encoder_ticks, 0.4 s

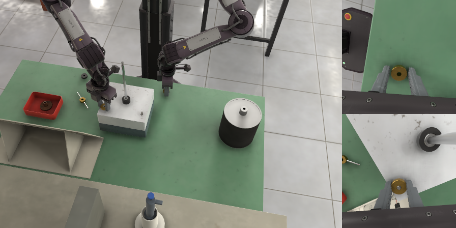R joints 74 14 -89 60 -79 -13 156, 553 -76 894, 1 0 -100, 36 93 0, 27. L joints 55 40 -101 104 -60 -34 69, 317 138 776, 0 -1 -100, 98 20 0, 36. Torso joints 816. Base. Camera 1376 309 2025, -59 -8 -80, -18 98 4
2885,2211,1039,2736,1148,1901,3820,27,2672,2508,895,3233,1361,1666,2829,36,816,0,0,2048

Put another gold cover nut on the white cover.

2885,2210,1038,2734,1147,1901,3819,38,2672,2508,896,3234,1360,1666,2830,16,816,0,0,2048
